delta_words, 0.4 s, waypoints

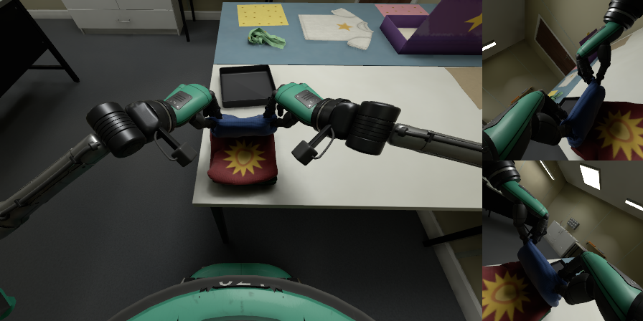R 73 349 341, -26 89 38, -51 -46 73, 1, tips 16 38 124, 24 55 127, 5 53 127, -12 47 122, -28 49 109. L -63 349 340, 27 88 39, -50 47 -73, 2, tips 15 -36 125, 22 -54 127, 1 -51 127, -12 -47 122, -27 -49 110. Base. Head 0 51. Camera 1298, 0 84 54, 100 0 0

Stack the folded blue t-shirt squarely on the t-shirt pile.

R down 38 near 42 tipaway 4 tipleft 3 close 1t503531485i495479491m500488494r500500500l500500500 L down 37 near 41 tipaway 4 tipright 3 close 2t504467484i497523490m504511494r500499500l500500500 B500500500 E500500
